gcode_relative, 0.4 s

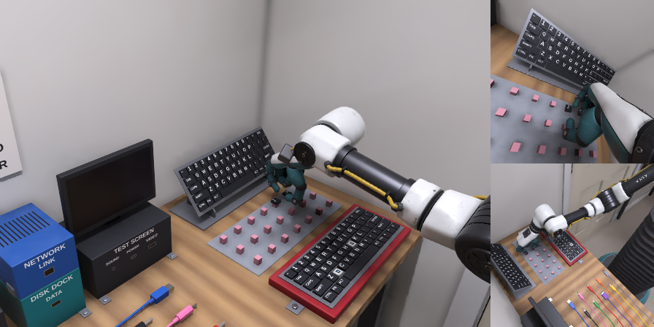R 559 -483 838, 1 -1 -100, 94 -34 1, 13, tips 17 27 107, 17 67 107, 6 43 74, -10 40 66, -21 39 59. Base. Camera 202 226 1360, 47 -73 -49, -82 -56 5

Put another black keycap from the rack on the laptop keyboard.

G91 G1 X16.7 Y-7.6 Z-17.8 A0.3 B0.5 C11.5 S13.6
